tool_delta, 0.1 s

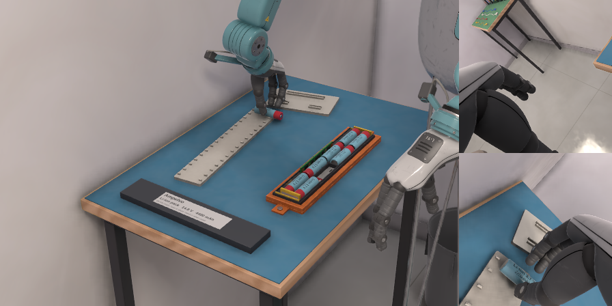R 63 703 1403, 2 100 3, 55 -3 83, 26, tips 16 26 125, 21 67 125, 4 67 125. L 229 602 822, 0 100 0, 80 0 60, 96, tips 15 12 123, 21 -106 124, 4 -106 125. Base. Camera 736, -2 51 86, 100 3 0

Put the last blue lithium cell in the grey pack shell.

R500500505500500500499t500500499i500500500m500500500
